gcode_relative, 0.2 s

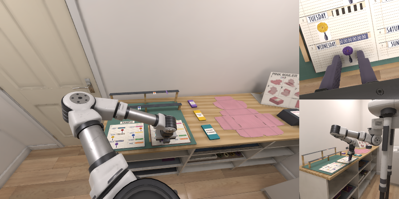R 582 -116 877, 20 0 -98, 2 -100 0, 29. Base. Camera 255 -6 1477, 78 -5 -63, -7 -100 0

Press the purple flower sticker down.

G91 G1 X12.5 Y-15.1 Z-0.6 A-1.4 B5.4 C-0.1 S28.6
